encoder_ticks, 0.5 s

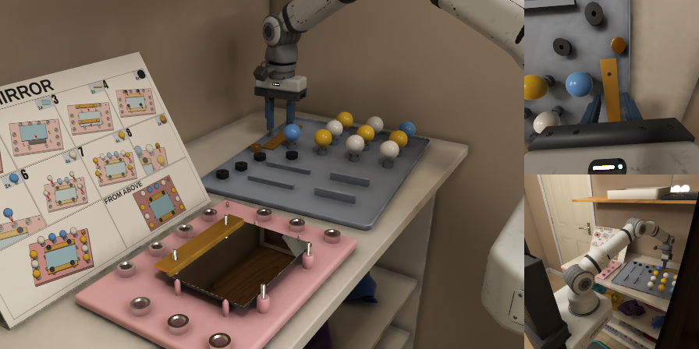R joints 16 61 61 0 59 -115, 736 -194 39, 0 0 -100, 99 15 0, 38. Torso joints 510. Base. Camera 59 841 475, 52 -74 -41, -82 -58 0
2231,2738,2738,2052,2715,739,38,510,0,0,2048

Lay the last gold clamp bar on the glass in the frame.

2239,2750,2721,2051,2719,731,38,510,0,0,2048
